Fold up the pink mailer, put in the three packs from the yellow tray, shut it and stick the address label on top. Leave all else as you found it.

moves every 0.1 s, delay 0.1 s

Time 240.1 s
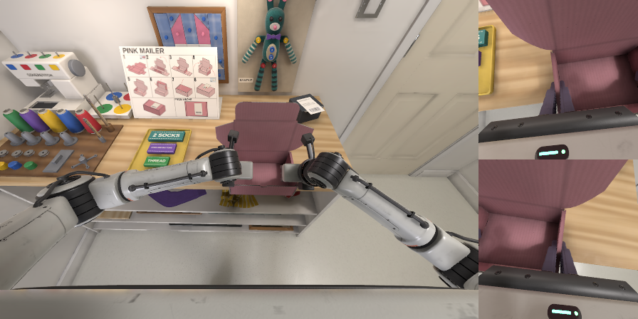C552 R544632340500587550600501498009e601590261 L491631341501587549600500498009e418578290 E500552

R502499546e485492527 L499499548
R502500546e485491526 L499499547
R502501537 L499500538
R502501525500500500511 L499501526502500500511
R502501513 L499501514
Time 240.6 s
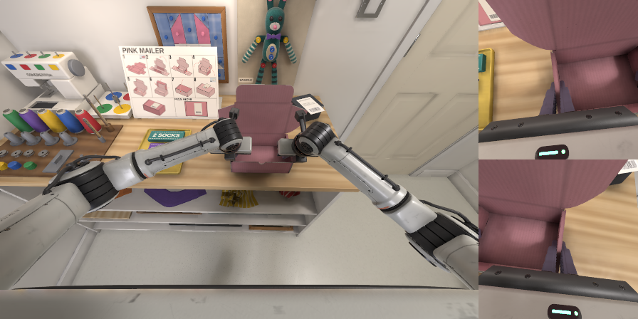C552 R544632363501587550600500498009e592587275 L492632365501587549600500497009e426573295 E500552

hold
hold
R499500500500500500500
R499500500
R499498500 L501497500
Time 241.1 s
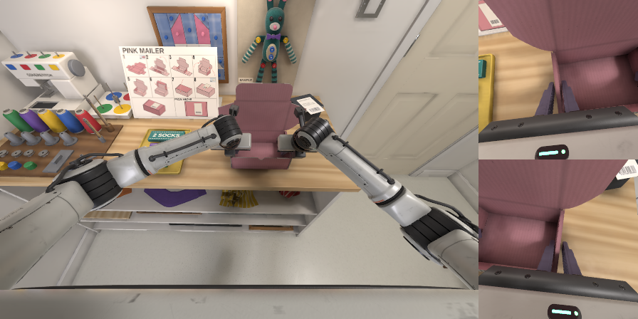C552 R545632366501587550600500498020e592586275 L491632368501587550600500497020e426573295 E500552

R500485500 L500485500
R500470500 L500471501e497486508
R501463503 L500464503e498481510
R502465505 L499465505
R506477507 L494477507499500500500
